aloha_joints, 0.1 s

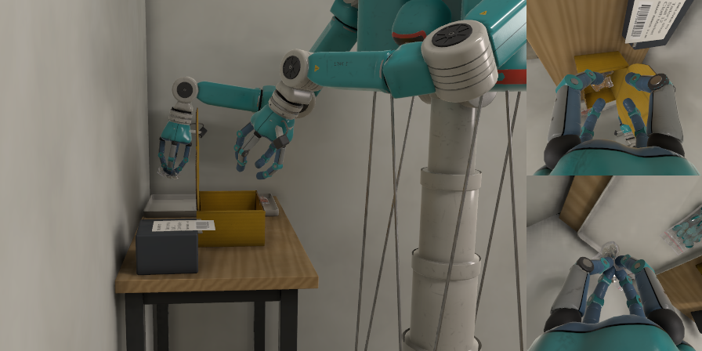R joints 14 27 25 74 19 -87 -89, 421 -583 100, 18 -8 -98, 45 89 1, 6, tips 0 -11 123, 11 0 125, 0 8 123, -6 0 125. L joints 54 14 -68 86 46 -58 -76, 442 -87 184, 25 -48 -84, 90 44 1, 44, tips 0 29 123, 28 0 123, 0 -28 123, -28 0 123. Torso joints 592. Base. Camera 1001 972 368, -48 -86 -17, -88 48 1
[0.942, 0.248, -1.181, 1.495, 0.804, -1.015, -1.326, 0.35, 0.000, 0.029, 0.123, 0.028, 0.000, 0.123, 0.000, -0.028, 0.123, -0.028, 0.000, 0.123, 0.243, 0.477, 0.439, 1.296, 0.327, -1.519, -1.549, 0.05, 0.000, -0.011, 0.123, 0.011, 0.000, 0.125, 0.000, 0.008, 0.123, -0.006, 0.000, 0.125, 0.592, 0.000, 0.000, 0.000]

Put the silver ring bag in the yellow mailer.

[0.942, 0.248, -1.181, 1.496, 0.804, -1.015, -1.325, 0.35, 0.000, 0.029, 0.123, 0.029, 0.000, 0.124, 0.000, -0.029, 0.124, -0.029, 0.000, 0.124, 0.236, 0.473, 0.438, 1.313, 0.326, -1.526, -1.544, 0.00, 0.000, 0.009, 0.110, -0.022, 0.000, 0.100, 0.000, -0.020, 0.101, 0.025, 0.000, 0.100, 0.592, 0.000, 0.000, 0.000]
